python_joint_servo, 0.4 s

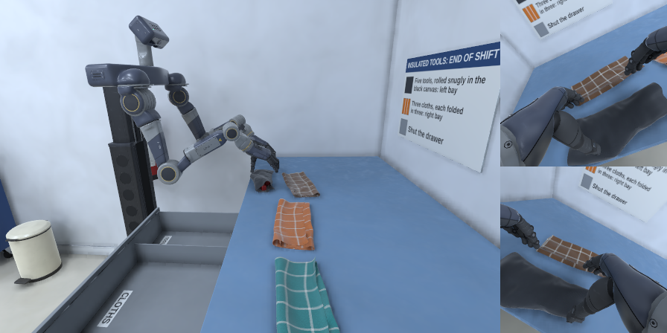R joints 2 22 -13 95 11 -72 14, 556 -80 915, 7 26 -96, 99 7 9, 92, tips 15 -7 124, 21 100 126, 4 100 125, -13 101 122, -28 100 105. L joints 27 28 -55 98 11 -73 42, 540 69 908, 7 -26 -96, -100 -7 -6, 90, tips 15 6 125, 21 -100 126, 4 -99 125, -13 -100 122, -28 -99 105. Torso joints 612. Base. Camera 631 -1213 1282, -12 95 -30, 99 11 -4
right.servo_j([0.028, 0.389, -0.226, 1.661, 0.201, -1.265, 0.241])
right.gripper.move(0.092)
right.move_thumb(0.015, -0.007, 0.124)
right.move_index(0.021, 0.100, 0.126)
right.move_middle(0.004, 0.100, 0.125)
right.move_ring(-0.013, 0.101, 0.122)
right.move_little(-0.028, 0.100, 0.105)
left.servo_j([0.478, 0.496, -0.953, 1.709, 0.185, -1.269, 0.734])
left.gripper.move(0.090)
left.move_thumb(0.015, 0.006, 0.125)
left.move_index(0.021, -0.100, 0.126)
left.move_middle(0.004, -0.099, 0.125)
left.move_ring(-0.013, -0.100, 0.122)
left.move_little(-0.028, -0.099, 0.105)
torso.move(0.612)
base.move(0.000, 0.000, 0.000)

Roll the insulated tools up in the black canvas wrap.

right.servo_j([0.026, 0.383, -0.225, 1.657, 0.197, -1.255, 0.245])
right.move_thumb(0.015, -0.007, 0.125)
right.move_ring(-0.013, 0.100, 0.122)
right.move_little(-0.027, 0.100, 0.105)
left.servo_j([0.475, 0.497, -0.952, 1.697, 0.193, -1.266, 0.729])
left.gripper.move(0.087)
left.move_thumb(0.015, 0.004, 0.125)
left.move_index(0.021, -0.099, 0.126)
left.move_little(-0.029, -0.099, 0.105)
